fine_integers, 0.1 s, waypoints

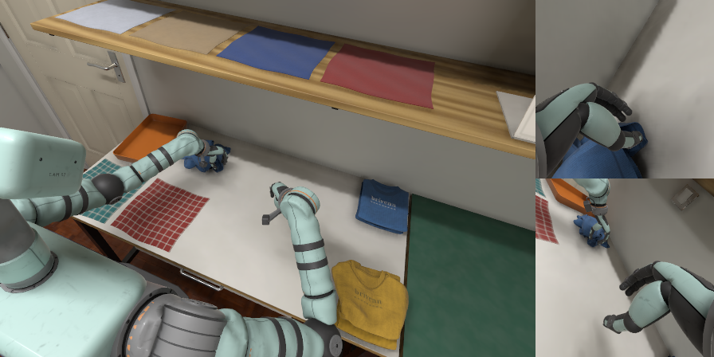R 489 -234 987, 17 12 -98, 80 56 20, 44, tips 13 11 104, 18 68 106, 4 68 105. L 680 77 848, 7 -3 -100, -91 41 -8, 27, tips 12 -19 104, 18 -59 105, 3 -60 106. Base. Camera 3 -369 1641, 64 22 -74, 38 -93 5
48919,-23386,98681,14034,26901,2760,4386,1277,1114,10433,1753,6758,10555,353,6762,10528,68041,7651,84829,-16790,26036,-997,2746,1240,-1940,10429,1776,-5934,10538,307,-5957,10554,0,0,0

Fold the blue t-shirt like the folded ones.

48845,-23389,98749,14032,26900,2752,4408,1289,1053,10432,1747,6711,10553,357,6805,10523,67966,7836,83429,-16786,26031,-1011,2751,1256,-1908,10486,1755,-5959,10595,309,-5975,10560,-11,25,1
